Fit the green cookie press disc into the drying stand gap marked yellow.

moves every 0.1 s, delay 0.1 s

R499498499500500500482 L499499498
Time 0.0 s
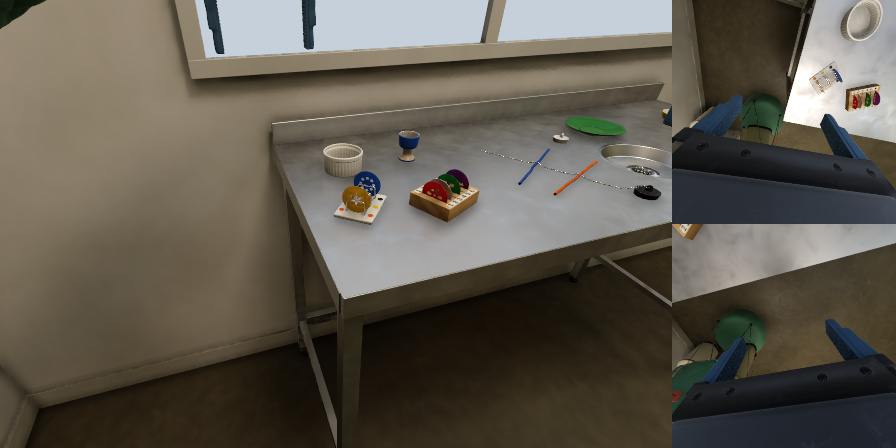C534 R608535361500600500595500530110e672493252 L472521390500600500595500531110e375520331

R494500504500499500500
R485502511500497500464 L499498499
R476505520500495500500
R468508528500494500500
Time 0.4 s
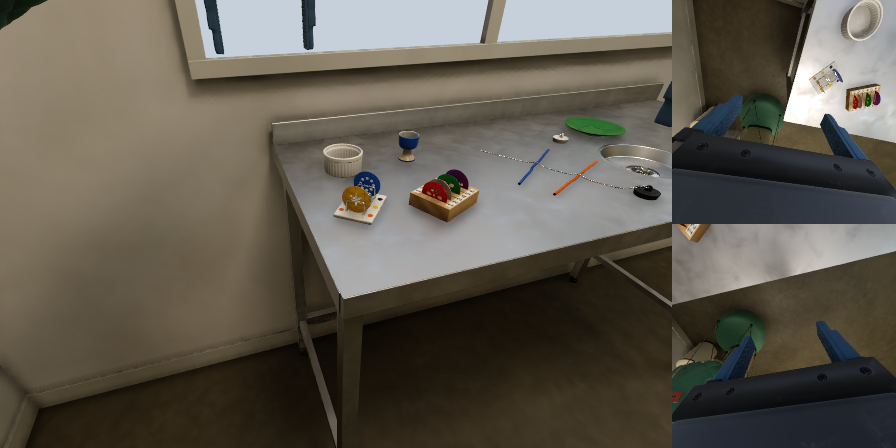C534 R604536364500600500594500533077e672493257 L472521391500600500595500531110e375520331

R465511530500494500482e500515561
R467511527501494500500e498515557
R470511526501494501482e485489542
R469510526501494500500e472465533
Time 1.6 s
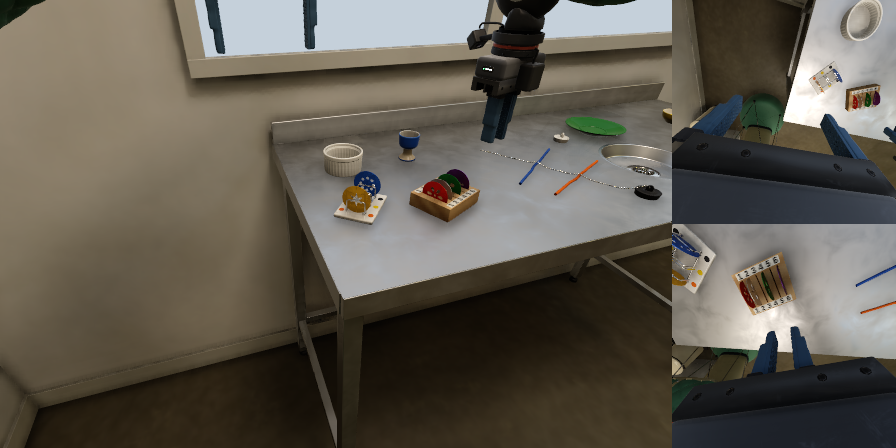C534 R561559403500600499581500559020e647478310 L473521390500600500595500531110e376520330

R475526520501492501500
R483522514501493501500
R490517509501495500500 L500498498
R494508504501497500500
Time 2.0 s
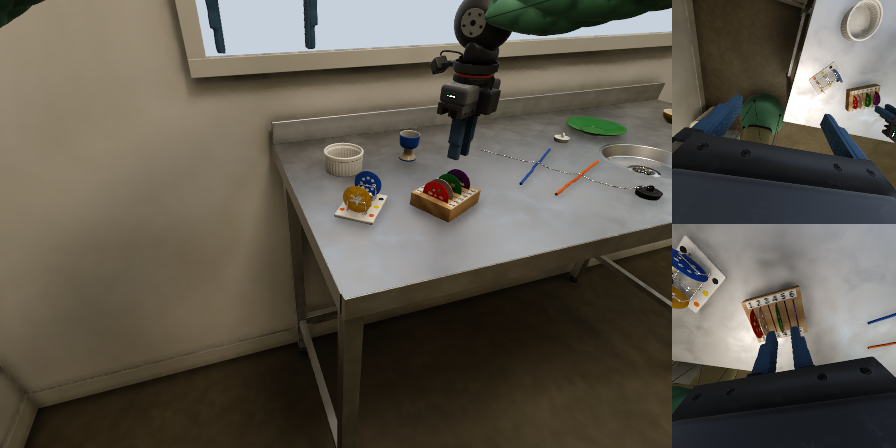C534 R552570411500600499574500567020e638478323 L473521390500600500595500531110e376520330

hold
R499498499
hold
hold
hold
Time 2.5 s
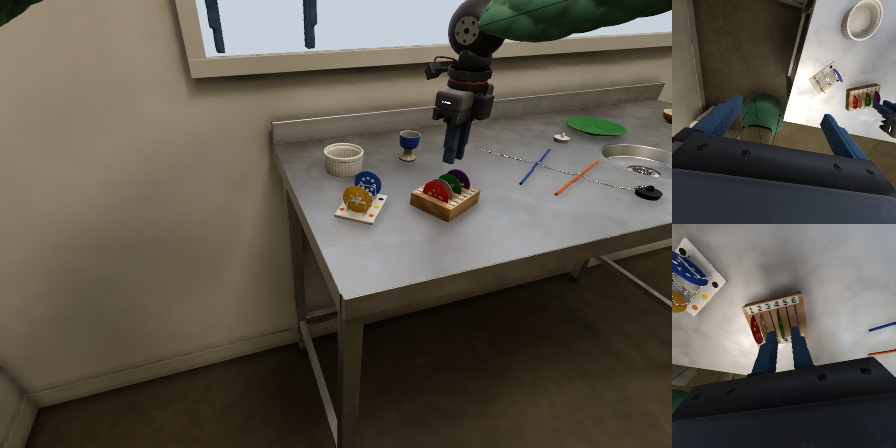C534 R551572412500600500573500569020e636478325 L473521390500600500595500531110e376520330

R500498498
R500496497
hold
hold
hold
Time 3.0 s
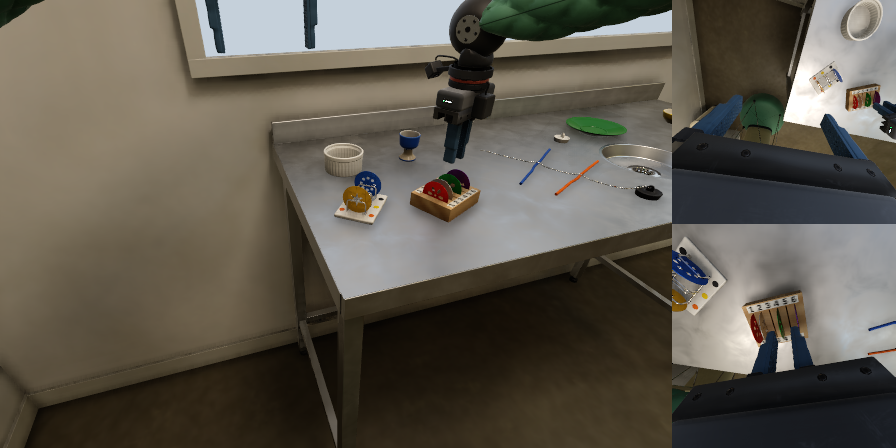C534 R551571412500600500573500569020e637478325 L473521390500600500595500531110e376520330

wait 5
R499499498
R499502496
R499507493
R499511493
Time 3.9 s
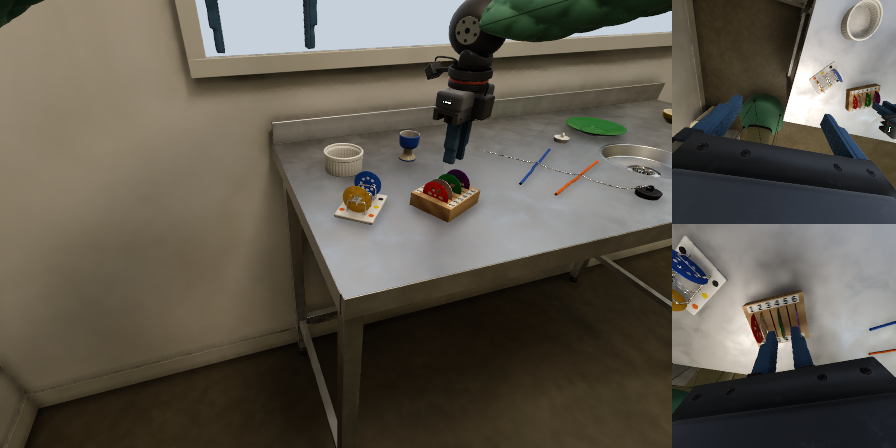C534 R551572411500600500573500569020e637479325 L473521390500600500595500531110e376520330

R499514495
R499516498
R499516499
R500513499e494504511
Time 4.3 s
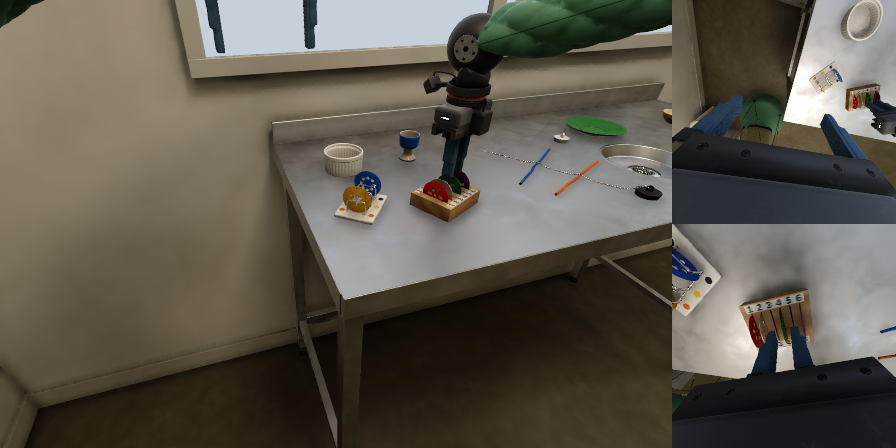C534 R551578410500600500573500569020e637480326 L473521390500600500595500531110e376520330

R500508498e494502509
R499502498
hold
hold
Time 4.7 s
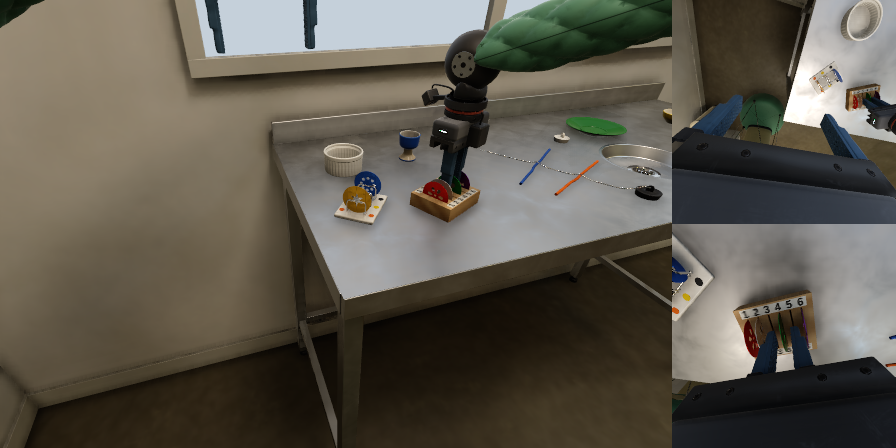C534 R551583410500600500573500569020e636481327 L473521390500600500595500531110e376520330

R500499499500500500480
hold
hold
hold
hold
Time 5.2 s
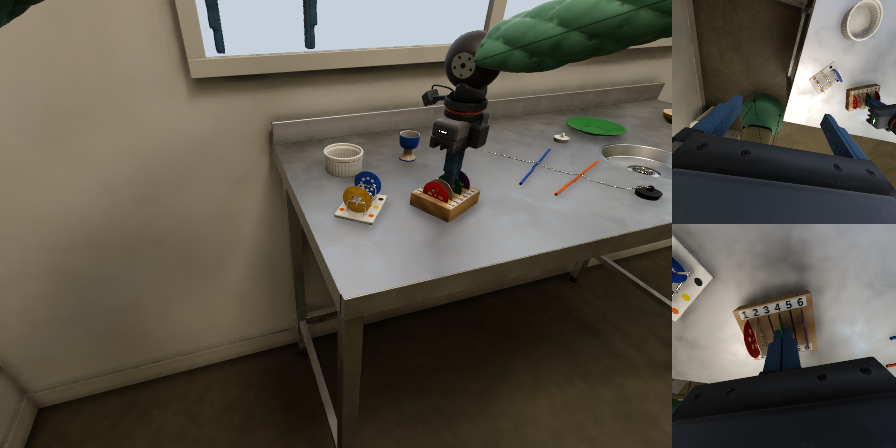C534 R551583410500600500573500569000e636481328 L473521390500600500595500531110e376520330

hold
hold
R499498498
hold
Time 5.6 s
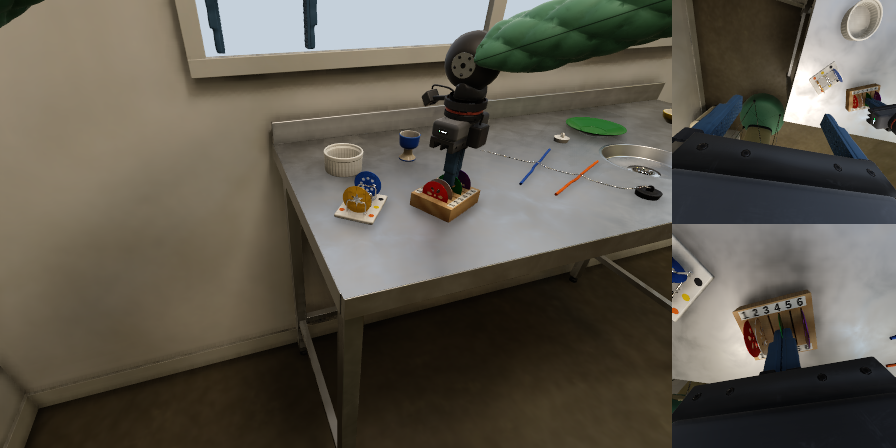C534 R551583410500600500573500569000e636481327 L473521390500600500595500531110e376520330

hold
hold
hold
hold
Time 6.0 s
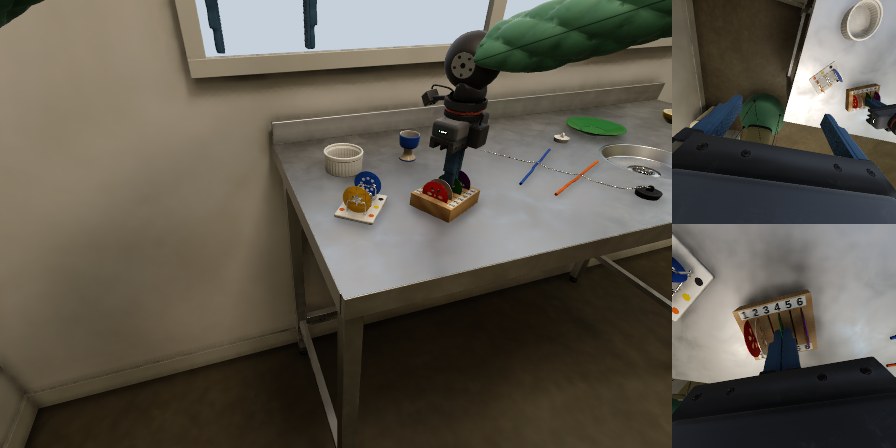C534 R551583410500600500573500569000e636481327 L473521390500600500595500531110e376520330

R499493498
R499486498
R499477499
R498471499
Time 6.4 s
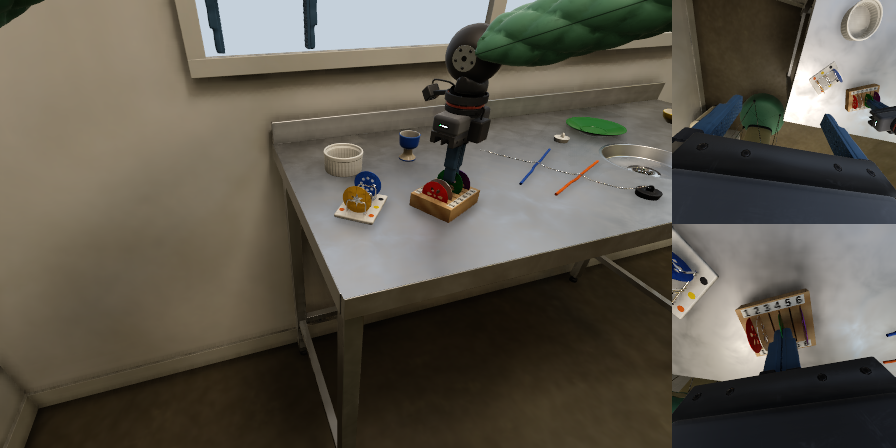C534 R551580409500600500573500569000e637480326 L473521390500600500595500531110e376520330

R493466498500497500500
R484463497500494500500
R471470495500491500500
R459478494500489500500
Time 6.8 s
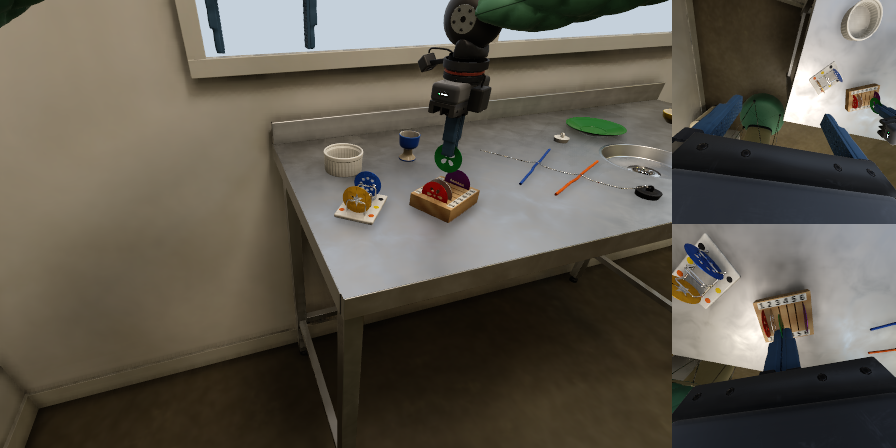C534 R546566409500600500569500573000e636477324 L473521390500600500595500531110e376520330

R453488494500489500500
R452493493500490500500e473503528 L499499499
R451498492500489500500e475510532
R453502493500489501500e478517535
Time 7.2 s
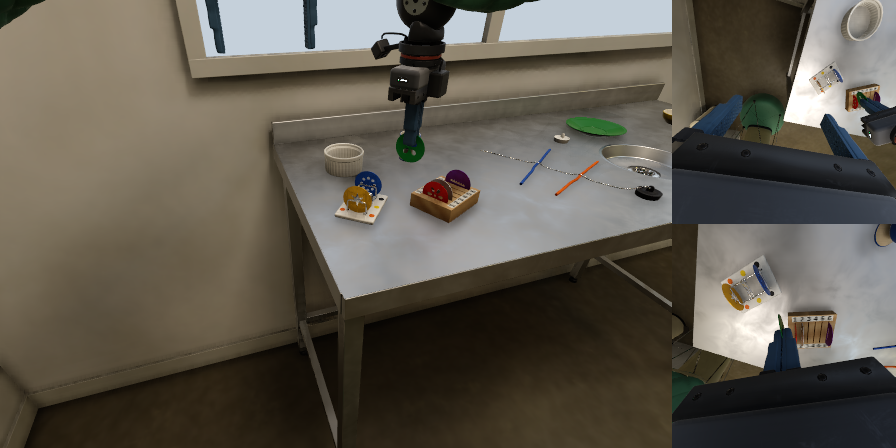C534 R527561407500600500556500583000e625472330 L473521390500600500595500531110e377520330

R458505494500489501500e478515532
R466508494500489501500e481517530
R477508496501490500500e488518525
R489506497501493500500e496518518
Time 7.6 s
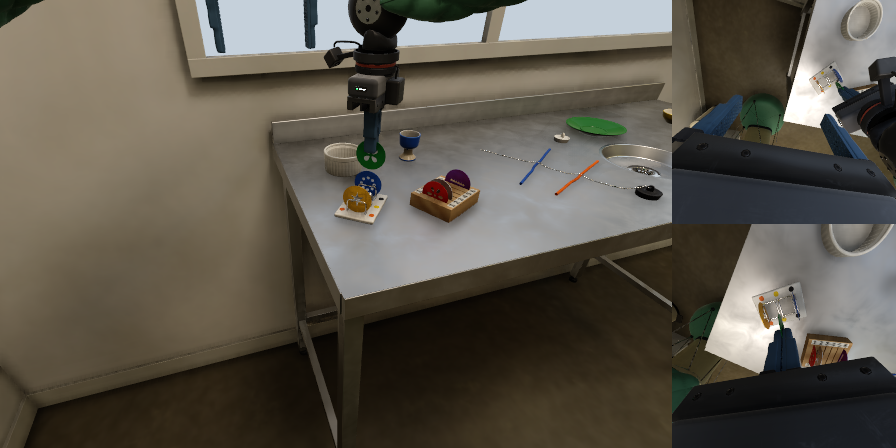C534 R511565404500600500542500591000e618477341 L473521390500600500595500531110e377520330

R496503498
R499500498500499501500
hold
R499498499
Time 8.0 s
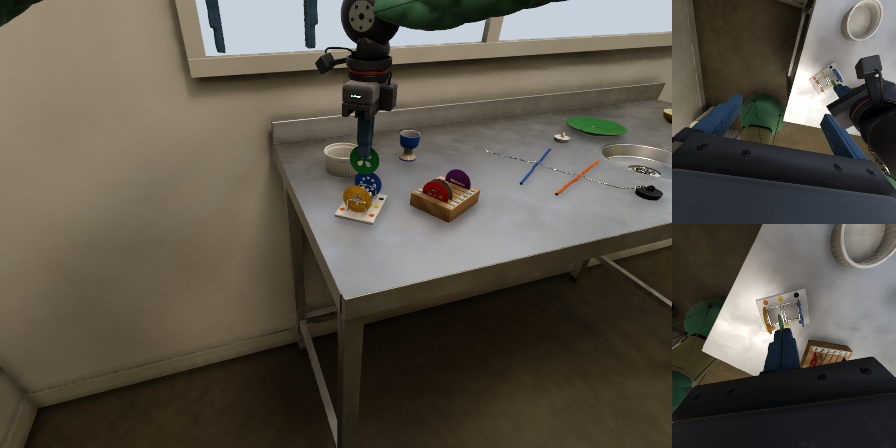C534 R509566404500600500537500593000e618481345 L473521390500600500595500531110e376520330

hold
hold
hold
hold
R500498499
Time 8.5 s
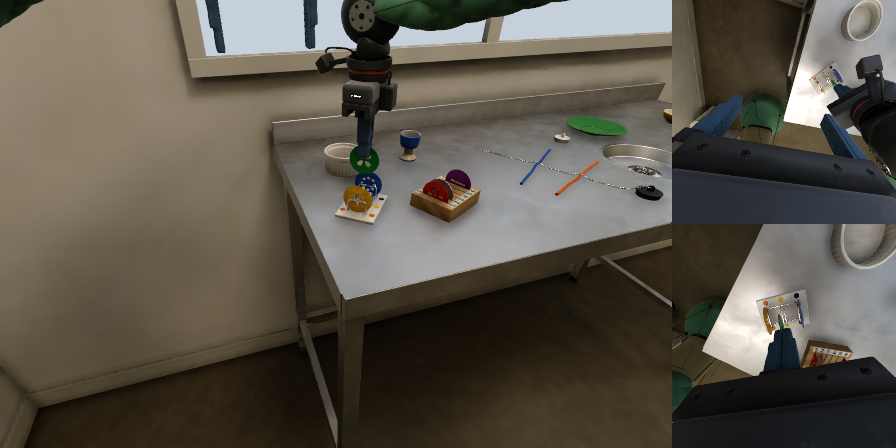C534 R509566404500600500537500593000e618481345 L473521390500600500595500531110e376520330

hold
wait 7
R499505499500501499500
R499511498501501499500
R500516498501501499500
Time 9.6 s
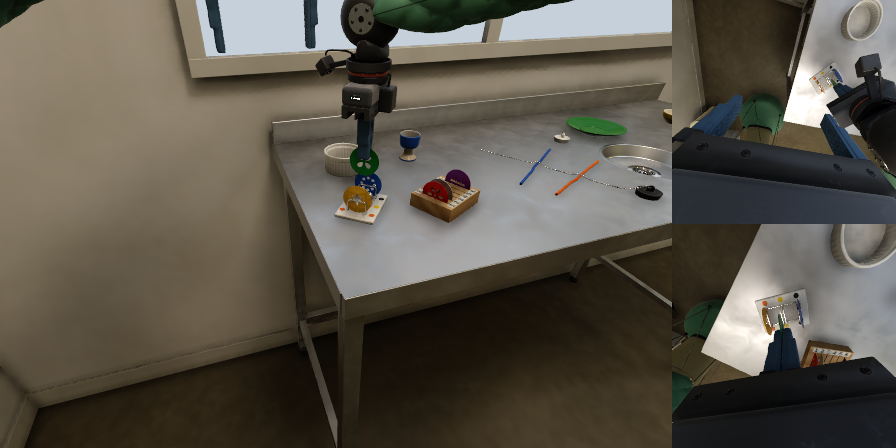C534 R509568404500600500538500592000e617481345 L473521390500600500595500531110e376520330

R500517499501501499500
R500514499
R499510498
R500508498
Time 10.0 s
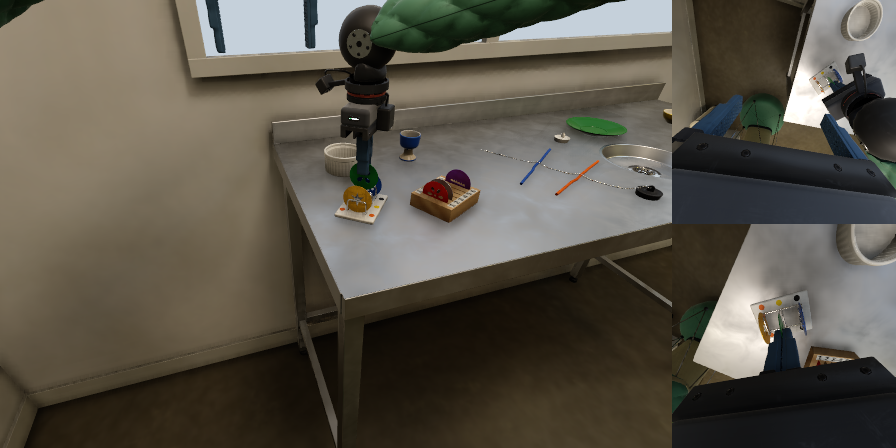C534 R509575404501600501539498592000e616483347 L473521390500600500595500531110e376520330

R500508499
R500509499
R499510499
R499509499
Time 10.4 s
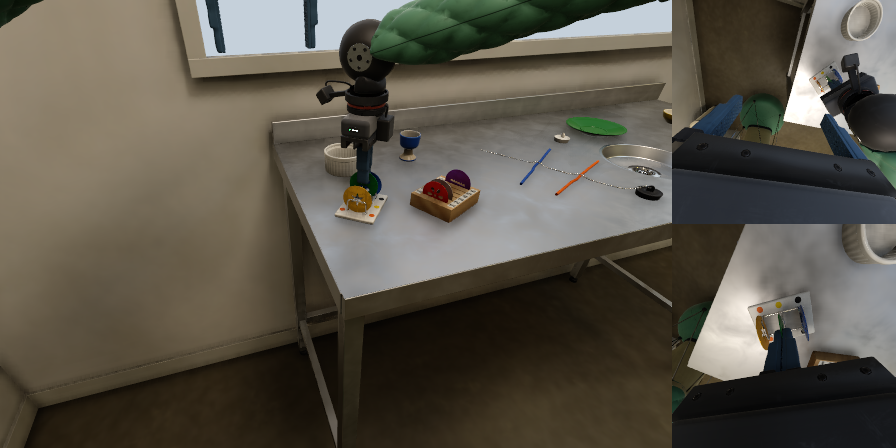C534 R509579404501600501539498592000e616484348 L473521390500600500595500531110e376520330

R499506498
R500503498
hold
R500499499
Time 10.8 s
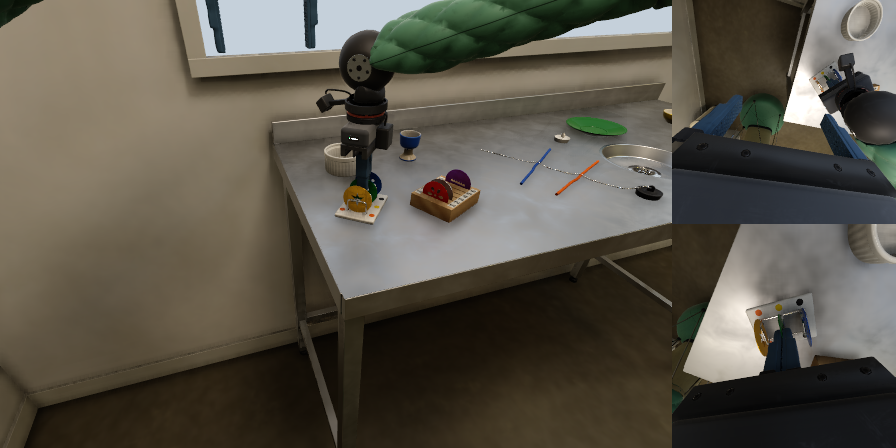C534 R509582404501600501539498592000e615485349 L473521390500600500595500531110e376520330

hold
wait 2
R499499499500500500518
hold
hold
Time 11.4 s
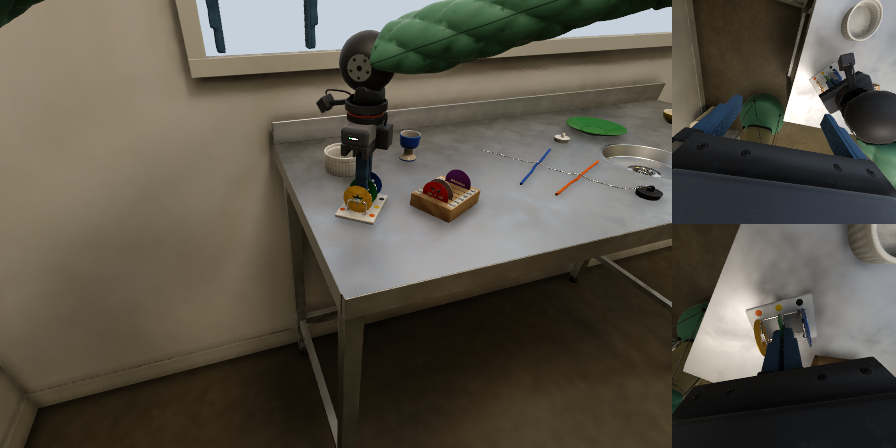C534 R509582404501600501539499592014e615485349 L473521390500600500595500531110e377520330

hold
R500494498
R500487498
R499477499
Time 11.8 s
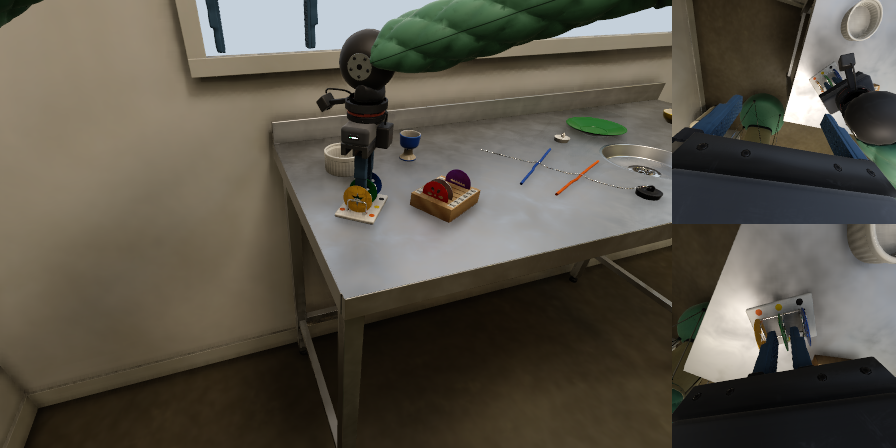C534 R509581404501600501539499592018e615485349 L473521390500600500595500531110e376520330

R499466499
R499460498500500500522e500494496
R500457499e500494495
R500463499e497494497
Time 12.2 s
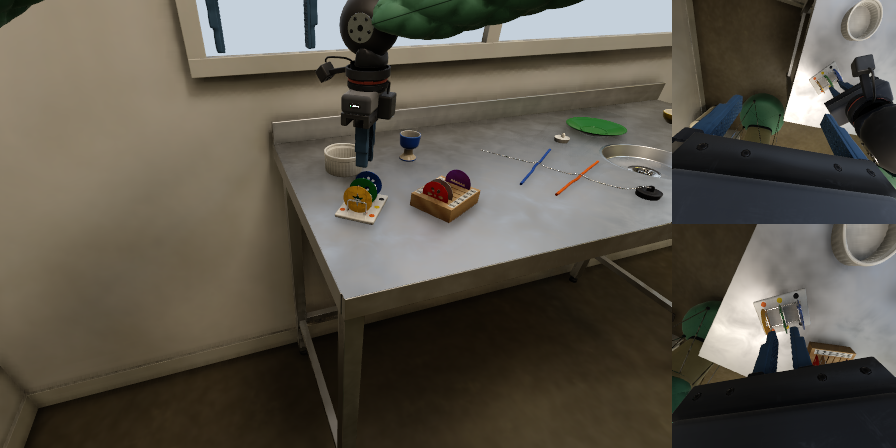C534 R509567404501600501539499592024e617481345 L473521390500600500595500531110e376520330

R499472499e495495499
R499483499e495498502
Re495501504
R499497498
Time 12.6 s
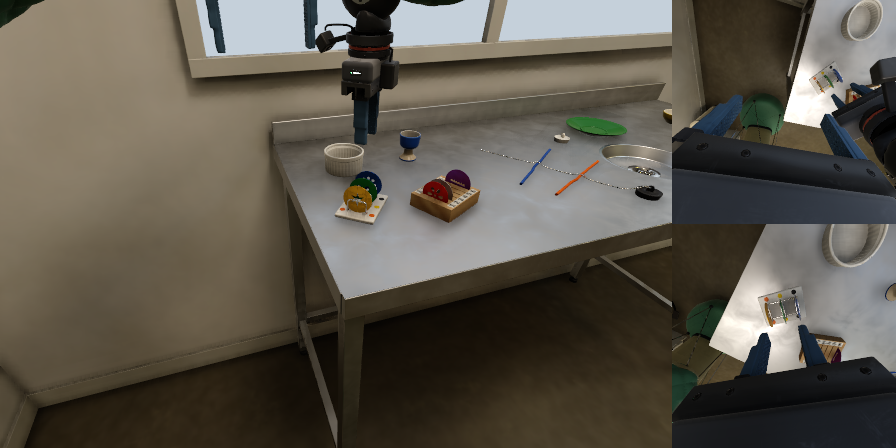C534 R509558404501600501539499592040e617478342 L473521390500600500595500531110e376520330

R499498498
hold
hold
hold
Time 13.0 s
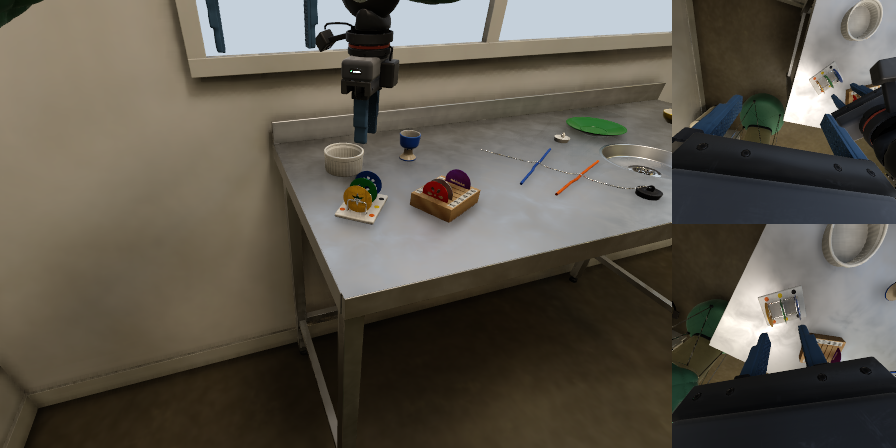C534 R509557404501600501539499592040e617478342 L473521390500600500595500531110e376520330

hold
R499499498
hold
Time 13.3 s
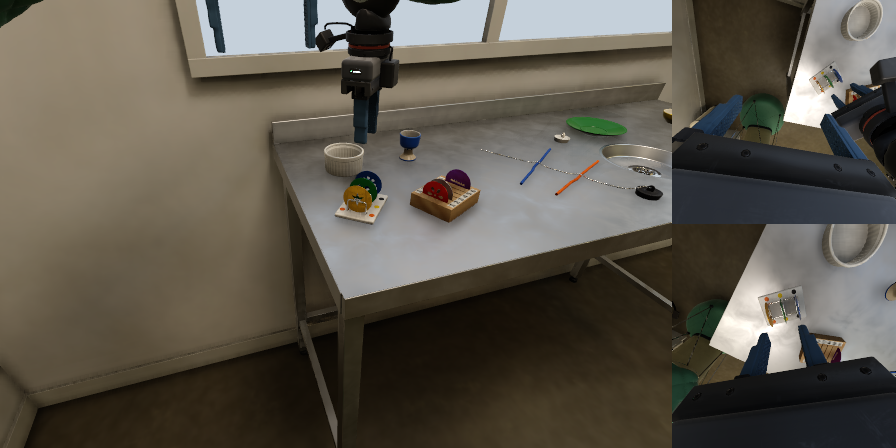C534 R509557404501600501539499592040e617478342 L473521390500600500595500531110e376520330

hold
hold
hold
hold
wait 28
done
